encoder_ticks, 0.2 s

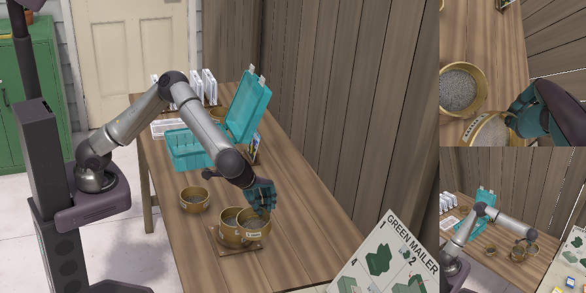R joints 24 49 -65 82 -98 -84 41, 410 -443 147, 12 -33 -94, 83 55 -8, 0, tips 15 40 124, 17 53 126, 4 52 124, -12 46 120, -27 49 109. Torso joints 645. Base. Camera -308 -1398 1117, 44 72 -53, 86 -51 0
2318,2609,1309,2986,933,1097,2519,0,15,40,124,17,53,126,4,52,124,-12,46,120,-27,49,109,645,0,0,2048

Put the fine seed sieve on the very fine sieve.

2196,2546,1267,3083,848,1088,2466,0,18,61,115,19,37,120,4,49,122,-12,46,120,-27,49,109,645,0,0,2048
